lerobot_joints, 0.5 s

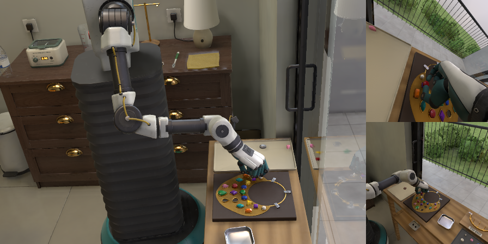R joints -7 37 90 16 -51 35, 409 -493 35, 0 0 -100, 89 -45 0, 5, tips 18 32 107, 18 60 108, 7 44 65, -10 41 58, -21 40 53. Torso joints 444. Base. Camera 147 -1714 1086, 3 84 -54, 99 -10 -10
{"j1.pos": -6.8, "j2.pos": 36.9, "j3.pos": 90.1, "j4.pos": 16.2, "j5.pos": -51.1, "j6.pos": 35.3, "grip.pos": 5, "thumb_x.pos": 17.7, "thumb_y.pos": 32.1, "thumb_z.pos": 106.6, "index_x.pos": 18.0, "index_y.pos": 60.0, "index_z.pos": 108.5, "middle_x.pos": 6.7, "middle_y.pos": 44.1, "middle_z.pos": 65.3, "ring_x.pos": -9.7, "ring_y.pos": 41.1, "ring_z.pos": 57.9, "little_x.pos": -21.4, "little_y.pos": 40.2, "little_z.pos": 52.8, "t1.pos": 443.5, "forward.pos": 0.0, "left.pos": 0.0, "turn_left.pos": 0.0}

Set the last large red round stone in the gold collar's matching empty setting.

{"j1.pos": -26.1, "j2.pos": 56.8, "j3.pos": 87.6, "j4.pos": 32.0, "j5.pos": -30.3, "j6.pos": 39.8, "grip.pos": 0, "thumb_x.pos": 17.7, "thumb_y.pos": 35.9, "thumb_z.pos": 104.4, "index_x.pos": 19.0, "index_y.pos": 54.9, "index_z.pos": 105.6, "middle_x.pos": 6.7, "middle_y.pos": 44.3, "middle_z.pos": 65.0, "ring_x.pos": -9.7, "ring_y.pos": 41.4, "ring_z.pos": 57.3, "little_x.pos": -20.7, "little_y.pos": 39.7, "little_z.pos": 53.0, "t1.pos": 443.5, "forward.pos": -0.1, "left.pos": 0.0, "turn_left.pos": 0.0}
